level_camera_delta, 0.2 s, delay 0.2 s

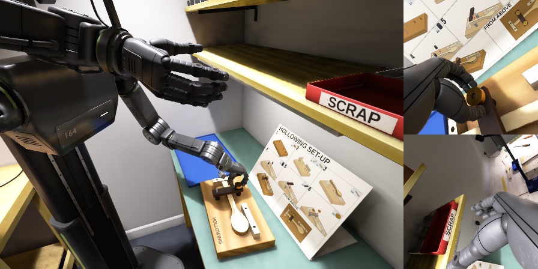R 3 58 309, 92 16 35, 29 30 -91, 81, tips 13 -10 103, 18 89 104, 3 90 105, -11 90 102, -24 88 86. L 98 602 629, 0 100 0, -96 1 -29, 29, tips 13 -18 104, 20 -60 105, 5 -60 105, -8 -33 55, -18 -32 50. Base. Camera 703, -4 49 87, 100 8 0

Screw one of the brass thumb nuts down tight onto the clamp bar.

R500500500 L500500501500555500481t500495500i500502500m500502500r500500500l500500500 B500500500
